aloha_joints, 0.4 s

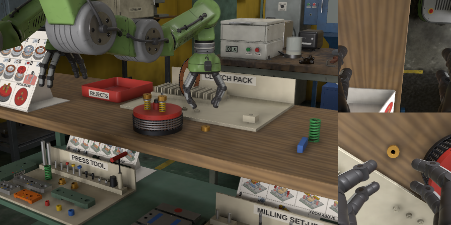R joints 1 21 43 40 133 130 4, 617 -202 982, 1 0 -100, -62 79 0, 47, tips 18 -32 147, 18 31 147, -18 31 147, -18 -32 146. L joints 3 -26 86 56 67 -156 64, 463 219 1038, 0 -1 -100, -100 -1 0, 126, tips 18 74 147, 18 -74 147, -18 -74 147, -18 74 147. Torso joints 808. Base. Camera -451 -799 1302, 80 54 -28, 56 -83 -2
[0.060, -0.453, 1.499, 0.977, 1.171, -2.718, 1.115, 1.00, 0.018, 0.074, 0.147, 0.018, -0.074, 0.147, -0.018, -0.074, 0.147, -0.018, 0.074, 0.147, 0.010, 0.366, 0.758, 0.690, 2.324, 2.269, 0.075, 0.37, 0.018, -0.032, 0.147, 0.018, 0.031, 0.147, -0.018, 0.031, 0.147, -0.018, -0.032, 0.146, 0.808, 0.000, 0.000, 0.000]

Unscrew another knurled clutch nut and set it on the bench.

[0.061, -0.453, 1.498, 0.978, 1.170, -2.718, 1.115, 1.00, 0.018, 0.074, 0.147, 0.018, -0.074, 0.147, -0.018, -0.074, 0.147, -0.018, 0.074, 0.147, -0.112, 0.227, 1.032, 0.669, 2.164, 2.497, -0.179, 0.37, 0.018, -0.032, 0.147, 0.018, 0.032, 0.147, -0.018, 0.031, 0.147, -0.018, -0.031, 0.146, 0.808, 0.000, 0.000, 0.000]
